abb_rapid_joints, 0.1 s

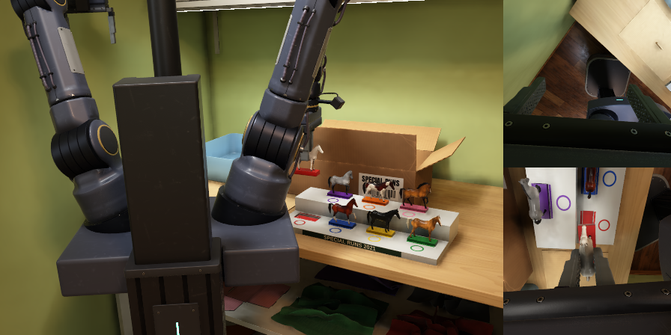R joints 13 -4 -1 131 -26 51 120, 276 -306 193, 0 0 -100, -88 48 0, 17. L joints -12 20 0 50 -22 113 5, 457 265 504, 0 0 -100, 0 -100 0, 110. Torso joints 565. Base. Camera -997 -123 565, 95 -3 -30, -4 -100 -4
T_ROB_R: MoveAbsJ [13.2,-4.3,-1.4,131.4,-25.5,50.7,119.8], vmax, fine, tool0;
T_ROB_R: g_MoveTo 16.7;
T_ROB_L: MoveAbsJ [-12.3,19.5,0.5,50.2,-21.5,113.4,4.7], vmax, fine, tool0;
T_ROB_L: g_MoveTo 110.0;
Set_torso [565.3];
Set_base [0.0,0.0,0.0];

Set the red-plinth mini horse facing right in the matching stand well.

T_ROB_R: MoveAbsJ [15.2,3.3,-3.1,137.1,-32.3,37.4,131.7], vmax, fine, tool0;
T_ROB_R: g_MoveTo 11.8;
